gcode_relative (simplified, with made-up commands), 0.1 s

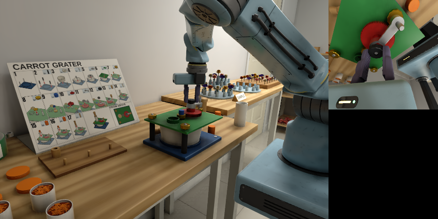R 415 59 151, 1 0 -100, -63 -78 -1, 26. Camera -3 691 328, 64 -72 -28, -75 -67 2

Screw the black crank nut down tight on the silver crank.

G91 G1 X-0.2 Y-0.5 Z0.0 A0.0 B0.0 C0.0 S38.8
